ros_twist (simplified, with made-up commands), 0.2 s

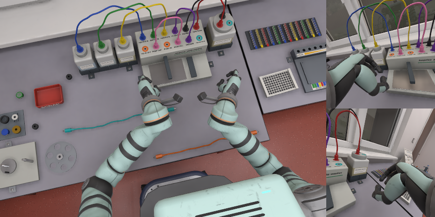R 495 -218 850, 60 1 -80, 45 -83 32, 5, tips 15 27 90, 15 52 92, 6 36 62. L 524 29 852, 39 -35 -85, -82 -55 -15, 5, tips 15 -27 90, 15 -52 92, 6 -36 62. Base. Camera 188 71 1801, 25 -6 -97, -22 -98 0

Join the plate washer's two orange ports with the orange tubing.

right_twist: {linear: {x: -0.138, y: -0.047, z: -0.025}, angular: {x: -0.72, y: 0.70, z: 0.59}}
right_gripper: {position: 0.005}
right_thumb: {thumb_x: 0.000, thumb_y: 0.000, thumb_z: 0.000}
right_index: {index_x: 0.000, index_y: 0.000, index_z: 0.000}
right_middle: {middle_x: 0.000, middle_y: 0.000, middle_z: 0.000}
left_twist: {linear: {x: -0.158, y: 0.016, z: -0.023}, angular: {x: 0.84, y: 0.38, z: -0.31}}
left_gripper: {position: 0.005}
left_thumb: {thumb_x: 0.000, thumb_y: 0.000, thumb_z: 0.000}
left_index: {index_x: 0.000, index_y: 0.000, index_z: 0.000}
left_middle: {middle_x: 0.000, middle_y: 0.000, middle_z: 0.000}
cmd_vel: {linear: {x: 0.000, y: 0.000}, angular: {z: 0.00}}
